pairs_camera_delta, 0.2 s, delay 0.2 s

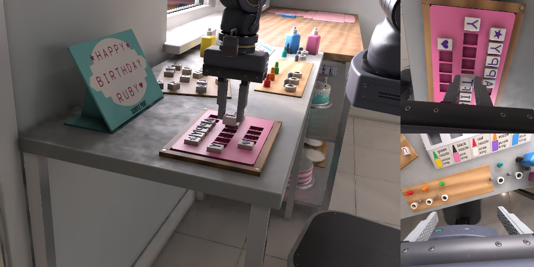R 323 -453 1259, -6 92 39, 48 -32 82, 110. L 58 -38 803, -6 92 39, -95 -18 27, 25. Camera 322, 6 -92 -39

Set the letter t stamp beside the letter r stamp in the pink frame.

R: position x=+0 y=+0 z=+0 | L: position x=+0 y=+4 z=+2 grip=-9
